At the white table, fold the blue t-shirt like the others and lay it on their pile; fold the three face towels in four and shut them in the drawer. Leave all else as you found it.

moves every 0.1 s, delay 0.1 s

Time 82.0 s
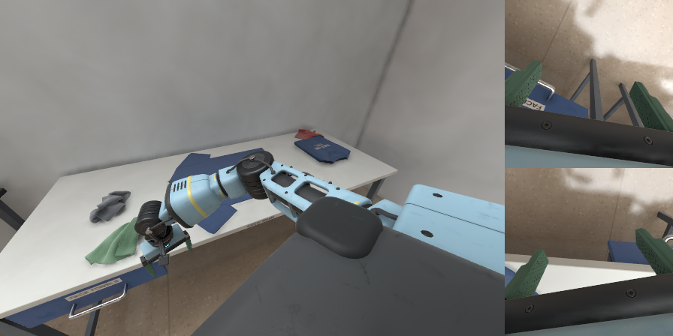C535 R434650326500600501426500432110e505567337 L358651258501600499427500431110e375562192 E457534

R532491517500499500500 L502491487
R540489522 L503489483
R540490521 L504490484
R539491521 L503490484
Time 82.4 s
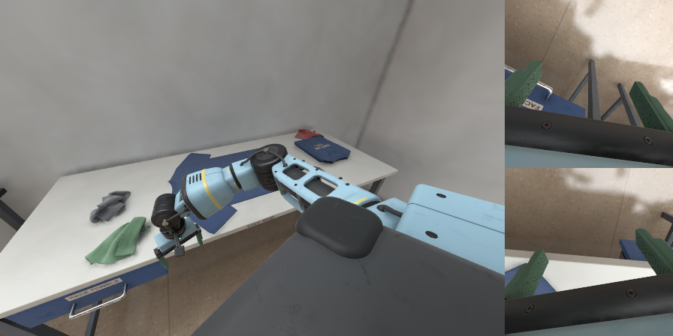C535 R446647333500600501427500432110e519563345 L359648253500600499427500431110e374560185 E457534

R538491520 L502490484
R539490520 L503490484
R540490521 L503490484500500501500
R539490521 L503489484
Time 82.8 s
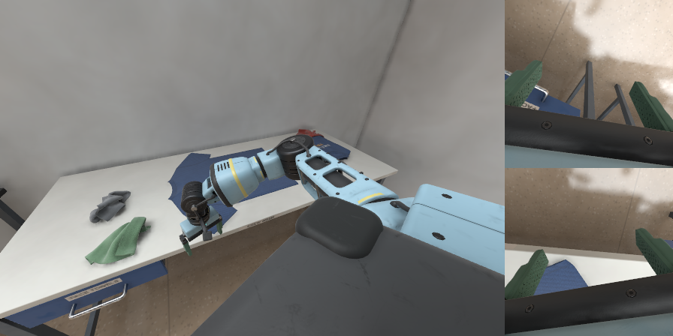C535 R461643340500600500427500432110e533561349 L360644247500600499427500431110e374558179 E457534

R538490520e538489504 L503490484
R538490520 L503490484
R538491521 L502490483
R539491521500499500500 L502490484
